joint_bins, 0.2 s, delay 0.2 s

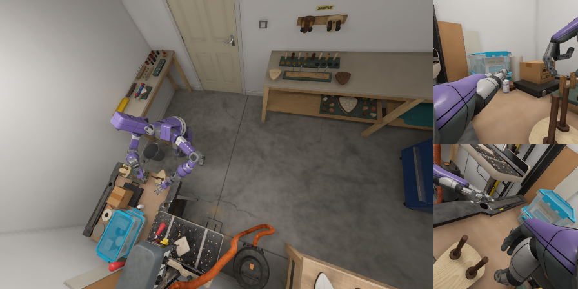R joints 73 26 -45 121 35 -97 38, 488 -39 163, 0 0 -100, 93 38 0, 36, tips 15 21 125, 24 73 125, 6 73 125, -10 40 66. L joints 86 66 -88 107 128 -3 -23, 515 130 99, 11 -65 -75, -89 28 -37, 30, tips 56 -104 74, 27 -144 97, 4 -153 102, -18 -144 97. Torso joints 418. Base. Camera 472 1034 1553, -31 -30 -90, -29 93 -21

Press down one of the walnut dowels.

124 143 139 118 140 143 111 99 128 128 128 128 128 128 128 128 128 128 128 128 128 128 128 128 128 128 128 80 128 128 128 128 128 128 128 128 128 128 128 128 128 128 128 128
